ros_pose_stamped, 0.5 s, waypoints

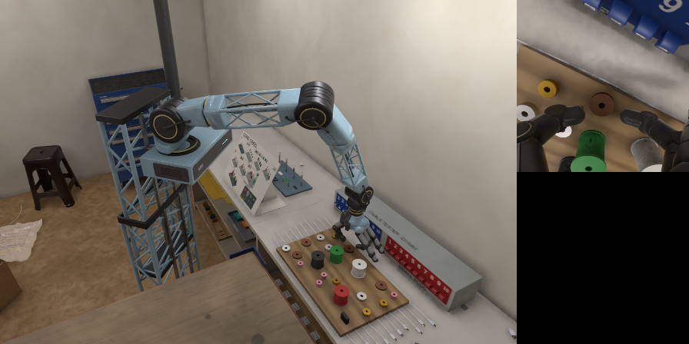R 710 201 51, -1 0 -100, 94 -35 -1, 47, tips 0 -37 158, 30 125 157, 0 34 160, -30 125 157. Base. Camera 758 -1016 1156, -30 79 -53, 94 34 -2
pose: {position: {x: 0.7102, y: 0.2013, z: 0.0507}, orientation: {x: -0.822, y: -0.570, z: 0.002, w: 0.003}}
gripper: {position: 0.0474}
thumb: {thumb_x: 0.0000, thumb_y: -0.0366, thumb_z: 0.1581}
index: {index_x: 0.0303, index_y: 0.1245, index_z: 0.1570}
middle: {middle_x: 0.0000, middle_y: 0.0341, middle_z: 0.1603}
ring: {ring_x: -0.0303, ring_y: 0.1246, ring_z: 0.1570}
base: {forward: 0.0000, left: 0.0000, turn_left: 0.000}

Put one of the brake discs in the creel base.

pose: {position: {x: 0.7075, y: 0.1981, z: 0.0259}, orientation: {x: -0.822, y: -0.570, z: 0.002, w: 0.004}}
gripper: {position: 0.0475}
thumb: {thumb_x: 0.0000, thumb_y: -0.0369, thumb_z: 0.1587}
index: {index_x: 0.0303, index_y: 0.1245, index_z: 0.1571}
middle: {middle_x: 0.0000, middle_y: 0.0340, middle_z: 0.1602}
ring: {ring_x: -0.0303, ring_y: 0.1245, ring_z: 0.1571}
base: {forward: 0.0002, left: 0.0000, turn_left: -0.001}
